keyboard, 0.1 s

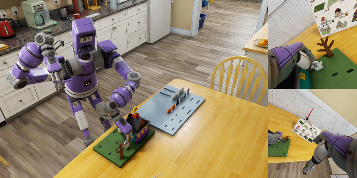R -415 615 1025, 0 100 0, 43 0 -90, 96, tips 15 -12 123, 21 106 124, 4 106 125, -13 107 122. L -100 1022 985, 5 100 -6, -78 8 62, 7, tips 14 -36 125, 23 -58 126, 6 -58 126, -10 -43 56. Base. Camera 1111, -3 55 83, 100 5 0

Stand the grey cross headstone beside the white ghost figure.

L> d4 r14 z14 thumb 1 2 0 index 0 -2 0 middle 0 -2 0 ring 0 0 3
